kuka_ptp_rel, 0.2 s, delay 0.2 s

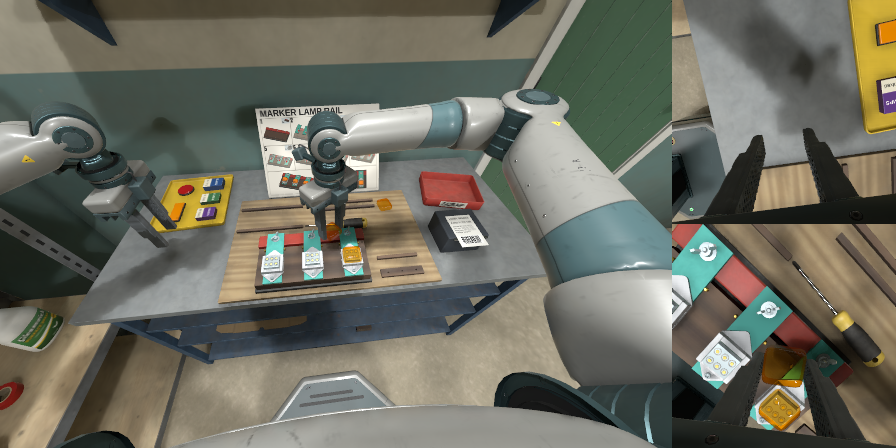R joints 94 22 -93 113 92 -87 55, 515 -37 116, 1 -1 -100, 58 -82 1, 47. L joints 86 64 -79 117 -88 98 -38, 517 368 148, 0 0 -100, 100 -1 0, 45. Torso joints 634. Base. Camera 133 -7 577, 65 -7 -76, -11 -99 0

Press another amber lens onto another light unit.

R: PTP_REL {A1 0.86, A2 -6.33, A3 -0.42, A4 -2.63, A5 0.88, A6 0.82, A7 13.40}
R: GRIP(36.7)
L: PTP_REL {A1 0.24, A2 -0.06, A3 0.10, A4 -0.03, A5 0.23, A6 0.26, A7 0.06}
SET_torso({t1 -2.4})
